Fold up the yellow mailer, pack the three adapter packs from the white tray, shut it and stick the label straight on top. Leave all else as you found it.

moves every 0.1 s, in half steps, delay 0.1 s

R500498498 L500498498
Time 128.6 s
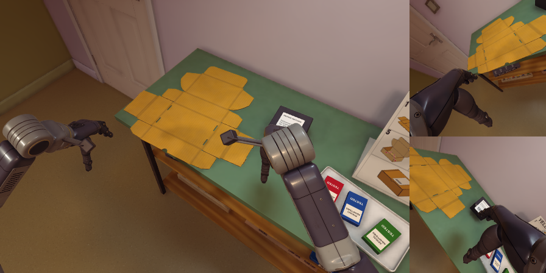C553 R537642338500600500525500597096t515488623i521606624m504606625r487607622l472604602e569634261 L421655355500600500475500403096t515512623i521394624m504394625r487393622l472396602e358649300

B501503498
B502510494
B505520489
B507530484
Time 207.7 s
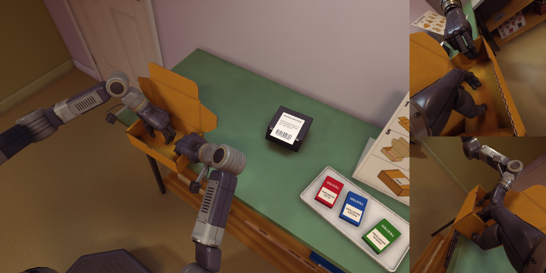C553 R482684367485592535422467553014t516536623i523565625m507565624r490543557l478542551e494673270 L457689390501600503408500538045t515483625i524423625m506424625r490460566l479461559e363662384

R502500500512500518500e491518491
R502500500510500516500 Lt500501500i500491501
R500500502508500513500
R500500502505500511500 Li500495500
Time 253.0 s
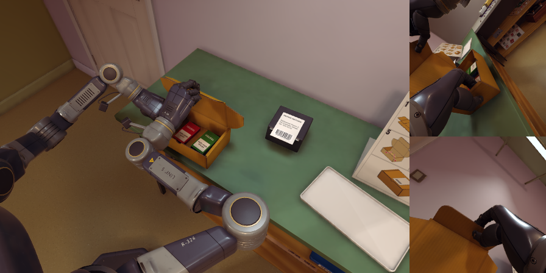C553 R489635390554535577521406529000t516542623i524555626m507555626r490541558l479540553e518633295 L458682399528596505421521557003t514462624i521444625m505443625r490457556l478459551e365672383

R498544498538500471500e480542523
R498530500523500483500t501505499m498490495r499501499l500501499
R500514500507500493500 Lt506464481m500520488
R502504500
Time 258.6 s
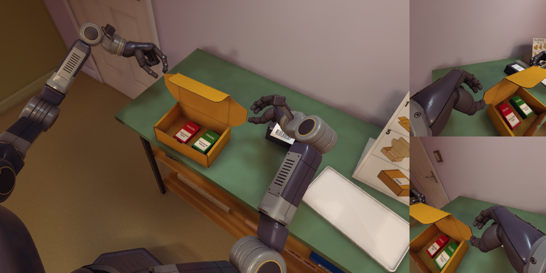C553 R534649381435569531537493592024t515527624i524566625m506566625r490541566l479539559e524649278 L459649431553569451428506431024t515473624i523434625m506434626r490460566l479461559e365655390

hold
hold
R487500508500498500500t500502501i500499501m500497500 L510500489t500497500i501502500m501503500
R475502519t500504501i500497501m500495500 L521502481500498498500t500495500i501505500m501506500
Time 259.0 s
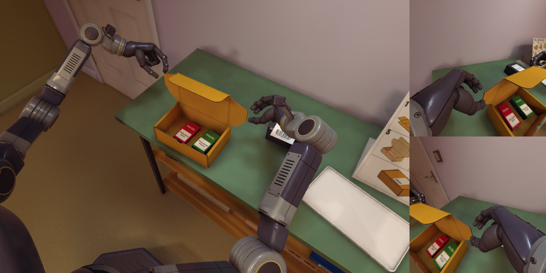C553 R534649381435570531538493592024t515527624i524566625m506566625r490541566l479539559e524649278 L458649431553570452428507431024t515473624i523434625m506434626r490460566l479461559e365655390

R469502522t500505500i500496500m500495500 L525504477t500495500i500505500
R471502518502500500500t500506500i500493500m500495500e498500512 L521502481t500495500i500505500m500506499
R480500511t500506500i500494500m500495500 L514500488t500496500i500505500m500506500
Rt500505500i500494500m500495500 Lt500496500i500505500m500506500
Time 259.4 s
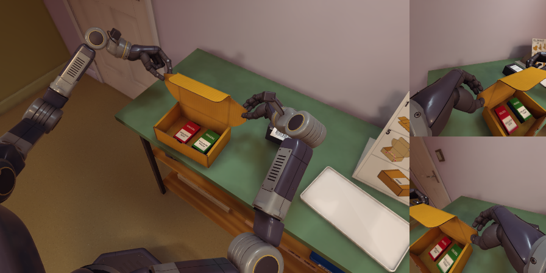C553 R528649385435569531537493593014t515532625i524562626m506561626r490541566l479539559e523650280 L463649428554569452429507430013t515467624i524439625m507440626r490460566l479461559e367657390

Rt500506500i500493500m500494500 Lt500495500i500505500m500505500
R499500496500502500500t500506500i500493500m500494500 L496498497500496500500t500495500i500506500m500506500
R497500493500520500500t500501499i499495499m500497499 L495500493500478500500t500495500i500506500
R493500489500540500500t500505498 L492500489500460500500t500497499i499502499m499501499e461518490
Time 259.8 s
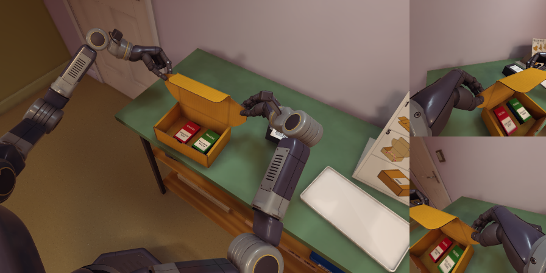C553 R528650386436569533539493592001t516538625i525555627m506553626r490541566l479539559e524651278 L464649427556569454431507428001t515463625i524445626m507448626r490460566l479461559e365659389

R490500484500548502500t500510496i498496497m500498498r500500497l500500498 L490498484500452500500t501493497i498503498m499502498r500500498l500500499
R488498484502548502500t501513496i499496498m500497498 L492498483498450498500t501488495i498504497m499505496r500500497l500500497
R486498484502550502500t501511496m499496497r500500497l501500497 L493498481498450498500t501489496
R480500483502550502500i499495498m499494497r500500497 L491500477498450498500m500507497r500500497l501500497
